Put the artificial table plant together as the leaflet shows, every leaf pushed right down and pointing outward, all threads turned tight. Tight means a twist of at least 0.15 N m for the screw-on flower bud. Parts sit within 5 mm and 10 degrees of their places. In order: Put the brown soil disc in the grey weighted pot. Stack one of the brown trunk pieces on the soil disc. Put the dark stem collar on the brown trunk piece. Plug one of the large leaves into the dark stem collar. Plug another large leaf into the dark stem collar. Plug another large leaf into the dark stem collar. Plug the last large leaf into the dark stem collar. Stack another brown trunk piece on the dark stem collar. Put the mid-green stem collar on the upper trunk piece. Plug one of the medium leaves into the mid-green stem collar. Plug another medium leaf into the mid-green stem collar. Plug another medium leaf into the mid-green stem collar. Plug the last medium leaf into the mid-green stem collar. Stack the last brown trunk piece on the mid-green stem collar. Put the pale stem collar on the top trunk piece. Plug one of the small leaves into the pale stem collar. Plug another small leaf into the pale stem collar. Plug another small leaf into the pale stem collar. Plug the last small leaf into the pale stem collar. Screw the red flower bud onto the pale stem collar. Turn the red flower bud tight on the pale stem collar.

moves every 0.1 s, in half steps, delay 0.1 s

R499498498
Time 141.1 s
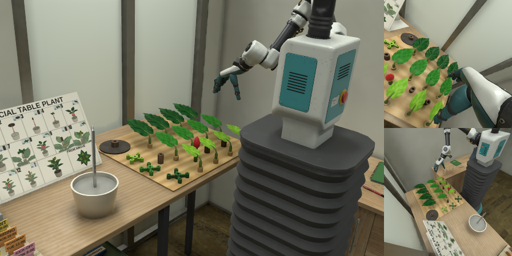C523 R543638667500600500422500563096t515488623i521606624m504606625r487607622l472604602e619533659

Rm500498500
Ri498500500m500481499r500489501l500498501
R500496496i496500500m500456485r500458494l502476507
Ri495500500m502446462r502437467l506446496
Rm502460457r503451448l507440468
Ri498500500m502484470l505463455
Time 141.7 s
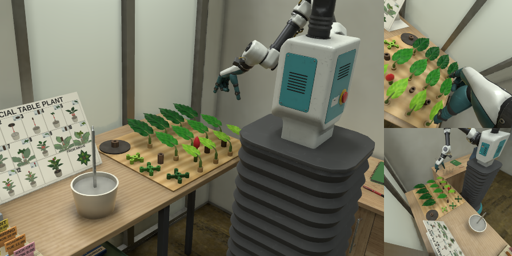C523 R543637667500600500422500563076t515488623i517605624m505552598r489549601l476561605e619533659

Rl501490466
Rm500499494l500500486
Rm500500496r500500498l500502495
R497496499m500500497r500501496l500501497
R494494506499500503500
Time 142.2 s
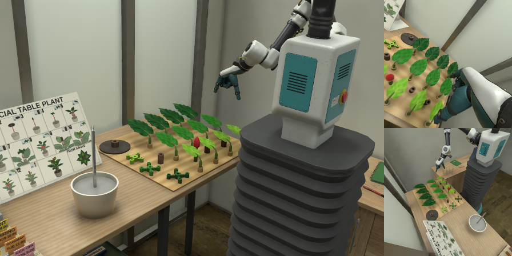C523 R543637667500600500422500563072t515488623i515606624m506544575r490540570l479539561e620533659

R488490515498500504500r500500498
R482484528497500507500r500500499
R474474540495498510500
R469464553494498513500
R467454564492498514500
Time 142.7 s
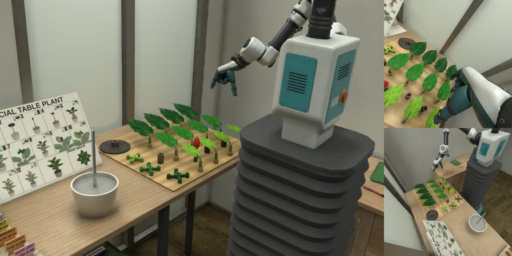C523 R538634674495600497422498562072t515488623i515606624m506544575r490540566l478539560e620533659

R467444571491496515500
R469434574490494518500
R476422577490494518500
R483414577492494517500
R490406573492492517500
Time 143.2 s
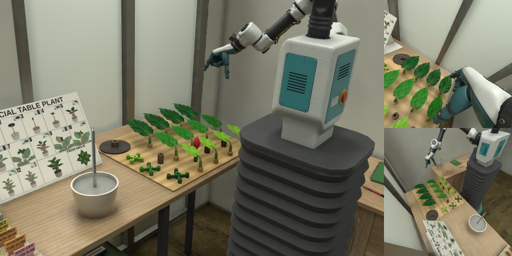C523 R531620692482598489420492560072t515488623i515606624m506544575r490540566l478539560e622531658

R498402568494492516500
R507402560494492513500
R513406551493492512500
R517410541494492509500
R519420533495492508500
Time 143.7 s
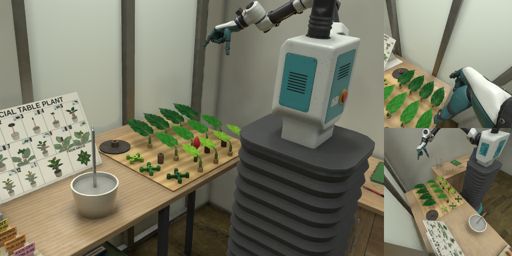C523 R531597707472594481417486555072t515488623i515606624m506544575r490540566l478539560e624530657

R521432525497494507500
R518448517498496504500
R513462509
R507476503498498501500
hold
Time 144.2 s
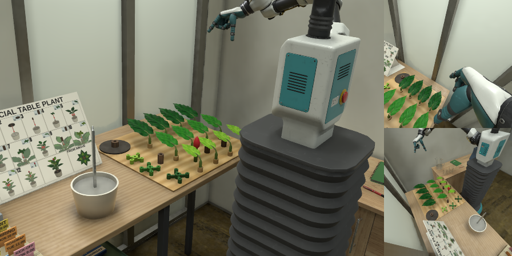C523 R534585712469593478416484552072t515488623i515606624m506544575r490540566l478539560e625529656

hold
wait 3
R500494493
hold
R500494493
hold
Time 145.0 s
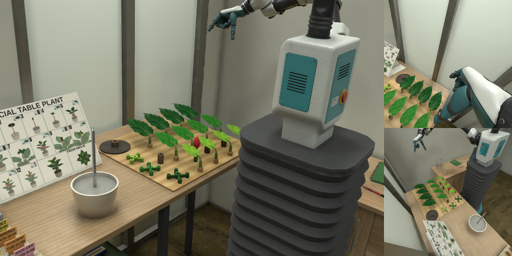C523 R535583712469592477416484552072t515488623i515606624m506544575r490540566l478539560e626529656

hold
hold
B501501503
B503505512
B506511525
R494496494 B509517539
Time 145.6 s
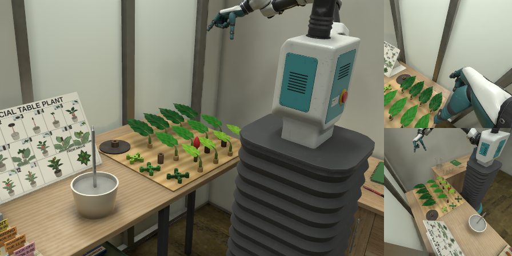C523 R532583711469592477415484550072t515488623i515606624m506544575r490540566l478539560e623529656

B511522551
B513527561
B515530568
B516532574
B516534577
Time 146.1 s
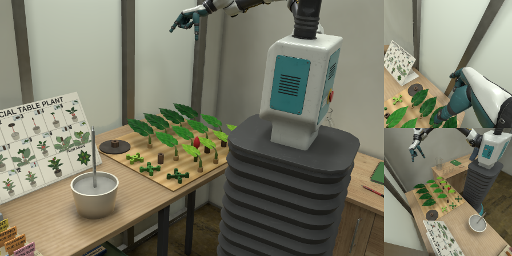C523 R489583691474592471407484533072t515488623i515606624m506544575r490540566l478539560e590529655

B516534576
B516532573
B514530569
B513526561
B511522551
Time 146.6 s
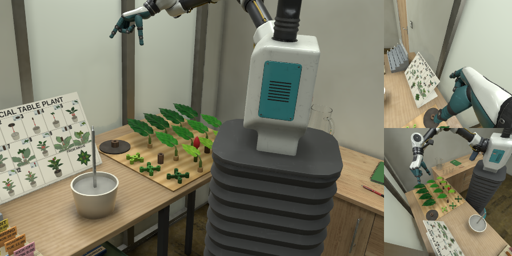C523 R436583648483592465401485506072t515488623i515606624m506544575r490540566l478539560e544529642

B509517540
B506512528
B503506514
hold
hold
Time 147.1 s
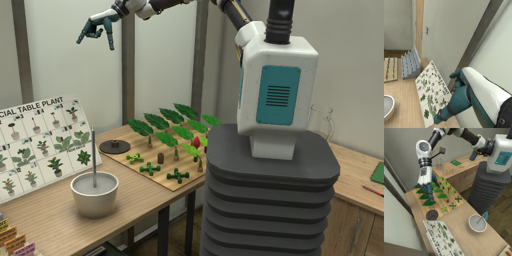C523 R417583624488592464401484493072t515488623i515606624m506544575r490540566l478539560e524529631

hold
hold
hold
R500498493
R503502498e500512504
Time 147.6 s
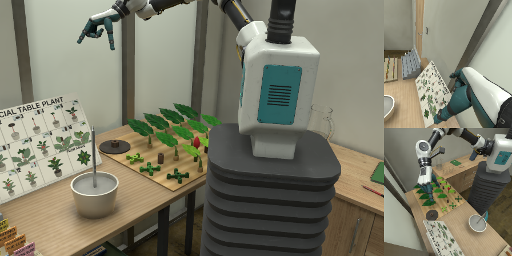C523 R417583624488592463401484493072t515488623i515606624m506544575r490540566l478539560e524529631

R504514500e500522504
R504526500e499536503
R502538499e499546503
R501548497e498554504
R501556497e499556506
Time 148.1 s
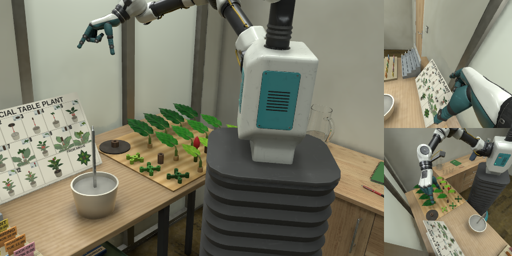C523 R417587624488592463401484493072t515488623i515606624m506544575r490540566l478539560e524534631

R502550496e499554506
R502544496e499552506
R502540496e499550503
R502542496e499550506
R502540496e499548506
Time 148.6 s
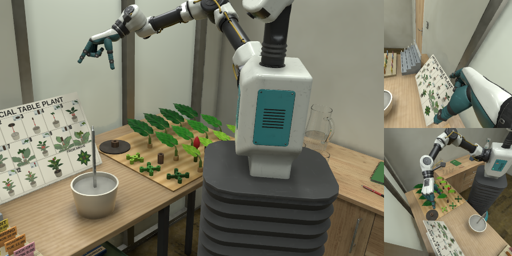C523 R417602624488592463401484493072t515488623i515606624m506544575r490540566l478539560e524547632

R503538498e499548506
R502538499e499548506
R502538499e499548506
R502538496e499548506
R502536496e499548506
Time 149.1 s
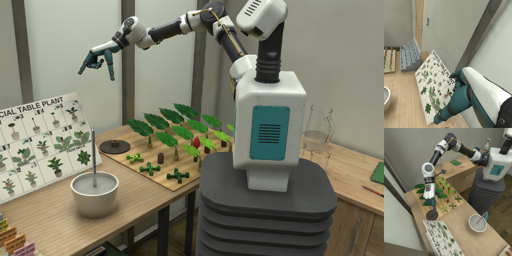C523 R417613624488592463401484493072t515488623i515606624m506544575r490540566l478539560e524558633

R502538496499500498500e499550506
R503542498e500552507
R503542498e500552507
R503540498e501552509
R502538496e501552509
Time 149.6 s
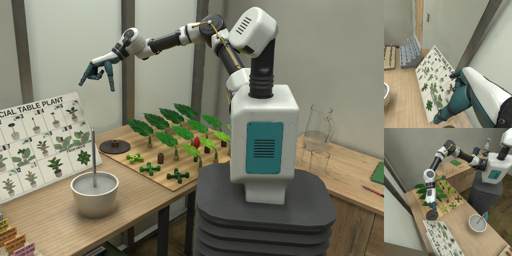C523 R417624624488592463401485493072t515488623i515606624m506544575r490540566l478539560e524569635

R502540496e501554509
R502538496e501554509
R503538498e504554510
R503530498501500502500e504554510
R503520498e505546508
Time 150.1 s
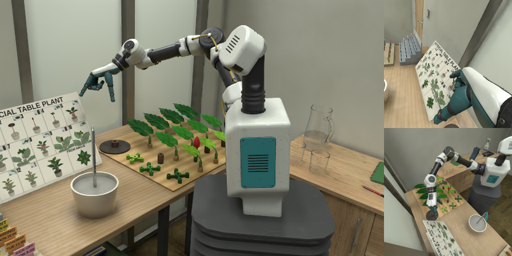C523 R417633624488592463401485493072t515488623i515606624m506544575r490540566l478539560e524581637

R505508497e503530505
R505498497
hold
R503498498
hold
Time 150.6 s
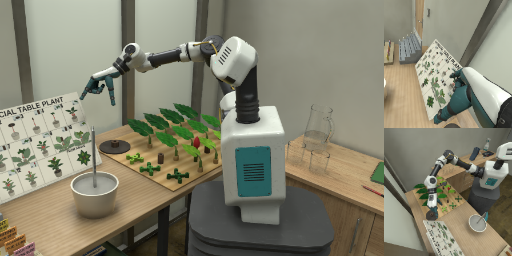C523 R417636624488592463401484493072t515488623i515606624m506544575r490540566l478539560e526587637

hold
R508510512501500497500t500505501i500495501
R513524527500500496500t500512501i500489501
R520544554500500493500t500514501i500487501
R525560577501500490500t500513500i500486500
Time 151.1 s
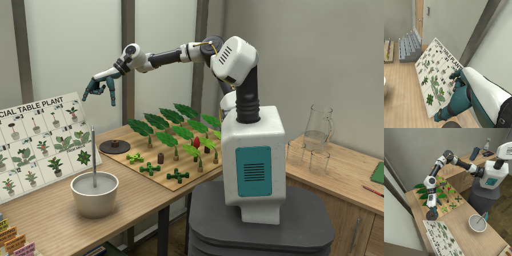C523 R418639627489592463401486493063t515494624i515599625m506544575r490540566l478539560e526588638

R532576596500500486500t500512500i500487500
R536586601499500484500t500513500i500487500
R534598594500498486500t500505500i500495500
R529608579500498488500t501518498i501483498m500500498r500500498l501500498
R519608549t500503500i500496500m500499500r500499500l501500500
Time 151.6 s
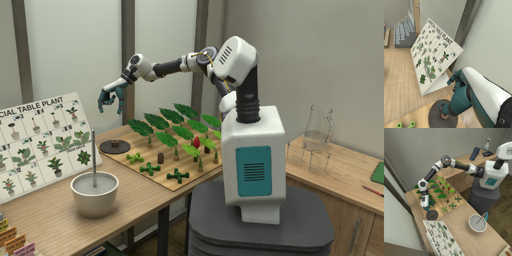C523 R425658649499593462400496493034t515513624i515579625m506544575r490540566l478539560e523600643

R511600524502500496500t499502500
R506590506t499497501i499505501m500500501r500500501
R503578498
R502566496
R502550496
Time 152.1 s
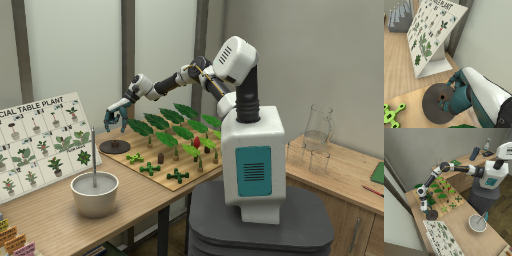C523 R428682656503593463400500492027t515518625i515576625m506543574r490540566l479539560e516609643

R503528498
hold
hold
hold
hold
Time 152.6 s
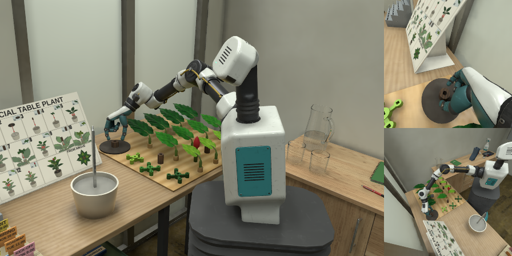C523 R428689656503593463400500492027t515518625i515576625m506543574r490540566l479539560e514611643

hold
R501496497
hold
R502494496
hold
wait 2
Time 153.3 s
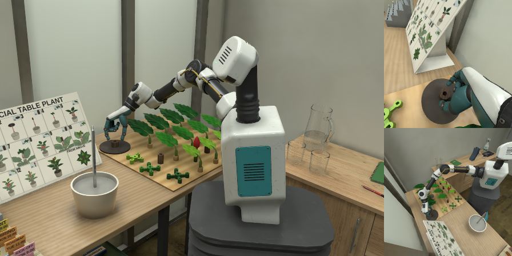C523 R427689656503593463400500492027t515518625i515576625m506543574r490540566l479539560e514611643

R501506497
R501518497499500498500
R502526496
R502524496
R502514496
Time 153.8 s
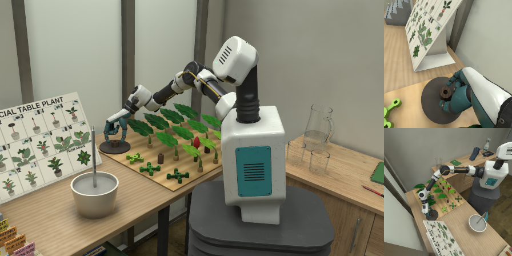C523 R427693656503593462400500492027t515518625i515576625m506543574r490540566l479539560e511613642

hold
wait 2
Rt500507500i500495500
hold
Rt500506500i500495500
Rt500506500i500495500
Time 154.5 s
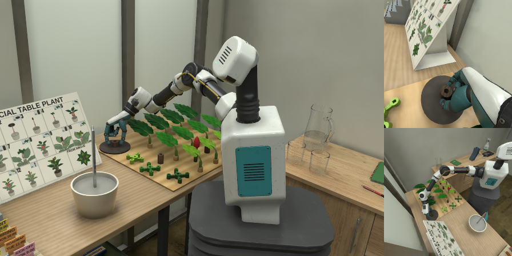C523 R427695656503593463400500492020t515523625i515572625m506543574r490540566l479539560e510613642

Ri500495500
Rt500501500i500499500
Rt502517495i502484495m500500498r500500498l500500498
Rt504533487i505468487m500500497r500500497
Rt505543478i507459479m500500497r500500497l500500497
Rt505542479m500500497r500500497
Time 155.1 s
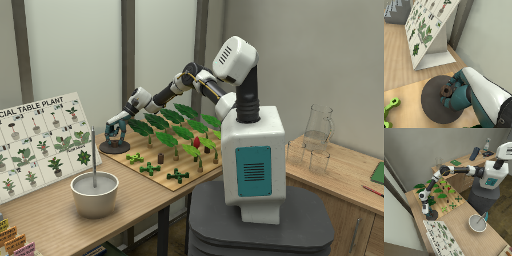C523 R427695656503593462400501492013t515528624i515568625m506543573r490540565l479539558e510613642

R502486496t504535484i507464484m500500497r500500497l501501497
R502474496t502516493i502485494m500500497r500500497
R502452496t503516493i502485494m500500497r500500497l501501498
R503432498t500492505i498509505m500500505r500500505l500499504
R503444498t500495504i498507504
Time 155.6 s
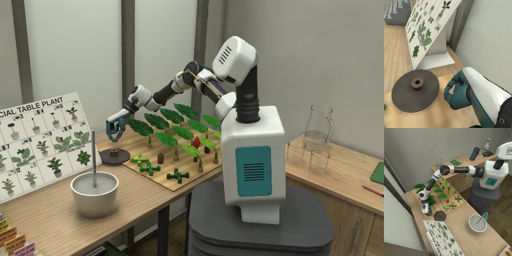C523 R427692656503593463400500492000t515543620i517553621m506544568r491540561l479540555e512612642

R503470498t499497504i495504503
Rt500503501i499498501m500500502
Rt500505500i500495500l500500501
R503492493t500490500i499506500
R505480482500496500500t500476500i499519500
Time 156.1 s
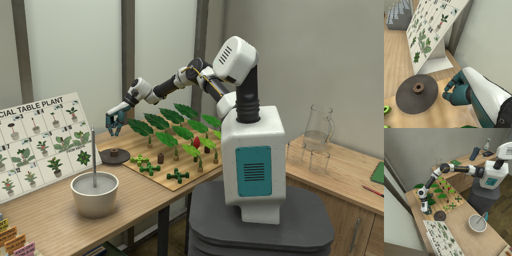C523 R427684656503593463400501492000t515542624i516556626m506543574r491540566l479539559e514610643

R506462468500490500500
R507440448500482500500
R509428428501474502500
R511428410500468500500
R513452409500468500500
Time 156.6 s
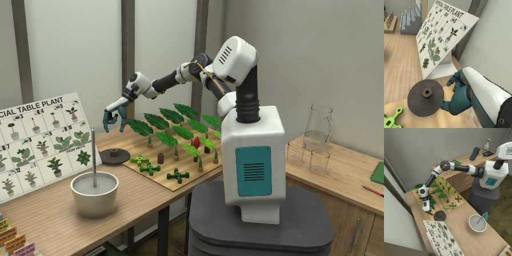C523 R428675647507593463402500482026t515518624i515575626m506543574r491540566l479539560e518605643

R510506437500478500500
R505554471
R503578493
R503574498
R503560498
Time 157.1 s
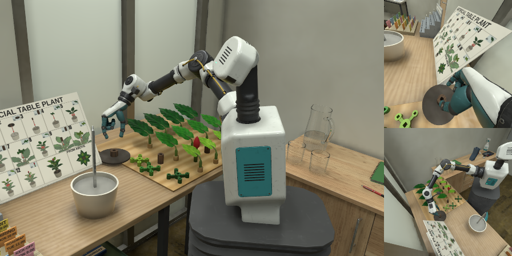C523 R430679635513593465406500467027t515518624i515575626m506543574r491540566l479539560e516603641

R503544498500500500500
R503522498
hold
hold
R502506496
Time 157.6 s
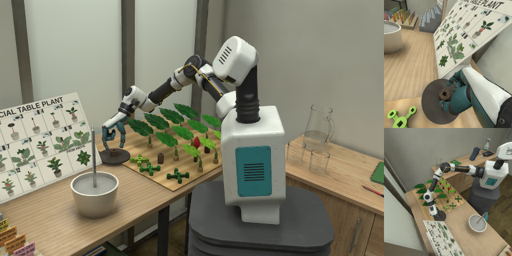C523 R430689635513593465406500467027t515518624i515575626m506543574r491540566l479539560e512606641

R502518496501500502500
R502526496
R502524499
R503514498
hold
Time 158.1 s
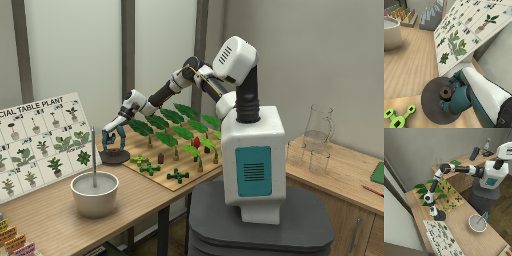C523 R430694634512593465406500467027t515518624i515575626m506543574r491540566l479539560e510608640

hold
hold
Rt500507500i500493500
hold
Rt500506500i500493500
Rt500505500i500493500
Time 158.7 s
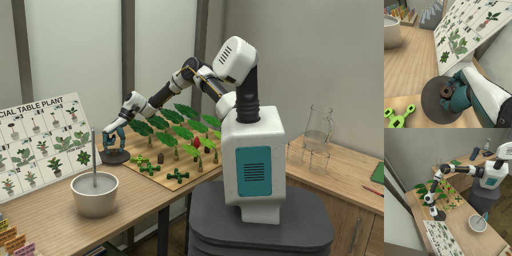C523 R430694634512593465406500467022t515521624i515572626m506543574r491540566l479539560e510608640

Rt500504500i500493500
Rt500501500i500496499
Rt501509498i502489497m500500499r500500499l500500499
Rt502518495i503482494m500500497r500500497l500500497
Rt502524492i503477491l501500497
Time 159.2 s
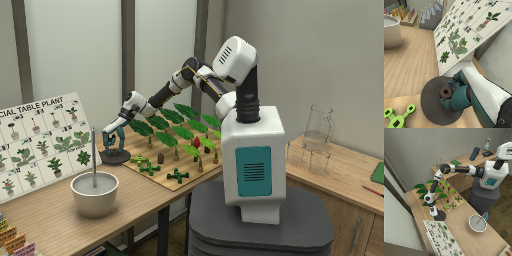C523 R430694634512593465406500467015t515525625i515565626m506543574r491540566l479539560e510608640

Rm500500497r500500497
R503488498t502524492i504476491m500500497r500500497l501501497
R506472501m500500497
R509448506i504477492m500500497r500500497l500500498
R510422508m500500497r499500497l500500498
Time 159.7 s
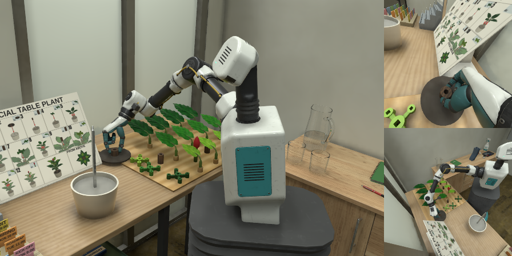C523 R430693635512593465406500467013t515526624i515564625m506544569r491540561l479540555e511608641

R513394509
R514370508500498500500i504476491m500500497r500501498l500501498
R519354504500496500500
R526348496499490498500
R531350485499486498500m500501498r499501499l500501499
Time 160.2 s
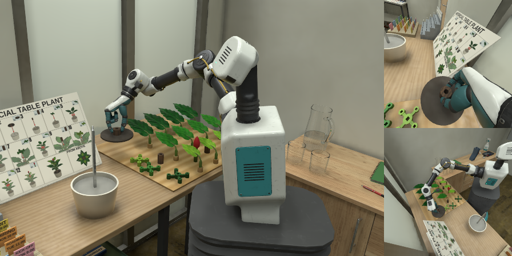C523 R432671637512593465406499466013t515527624i515565626m507544565r490540558l479540552e522601643

R536350475499480498500
R541350467499478498500
R543352463499476498500r500502499
R541360464499478498500
R538372466497480499500
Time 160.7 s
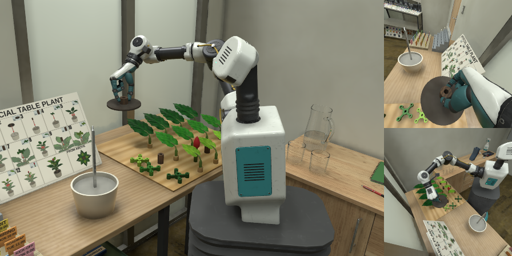C523 R441633632517593467412500453013t515527624i515565626m507545563r490542556l478542551e528590640

R529394472498484501500
R522422479500488500500
R515448486
hold
hold
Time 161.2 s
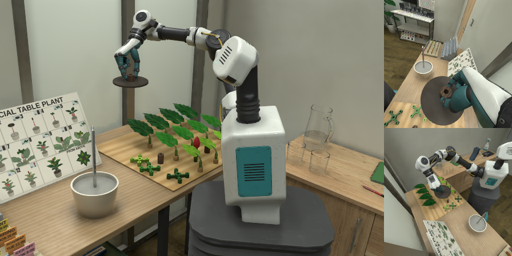C523 R448611627521593469418500443013t515527624i515565626m507545563r490543556l478542551e529581635

hold
hold
hold
hold
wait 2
B500503500
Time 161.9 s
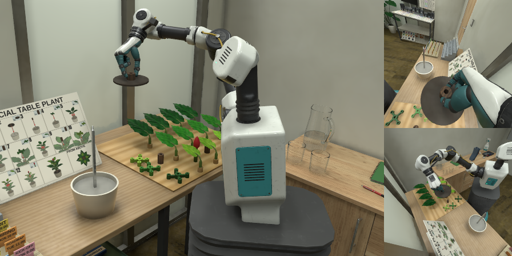C523 R448610627521593469418500443013t515527624i515565626m507545563r490543556l478542551e529580634

Rt501523493 B501511500
R503496493 B501522500
B502534501
B502545501
B503554501
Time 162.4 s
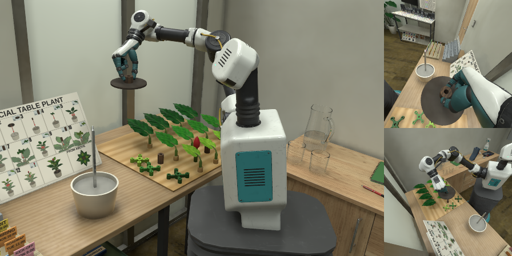C523 R446610616521593469418500442013t514526624i515565626m507545563r490543556l478542551e528580626

B504560501
B504564501
B503565501
B503566501
B504563501
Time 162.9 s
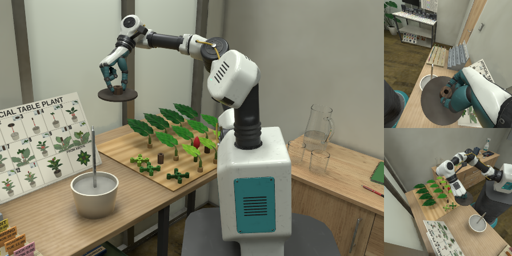C523 R442610582522593469418500442013t514526624i515565626m507545563r490543556l478542551e524580594

B503557501
B503550501
B502541501
B502531500
B501519500
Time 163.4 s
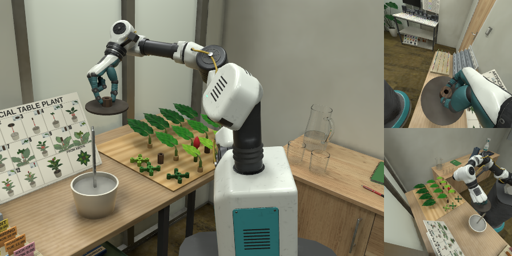C523 R439610554522593470419500442013t514526624i515565626m507545563r490543556l478542551e521581565

hold
hold
hold
hold
hold
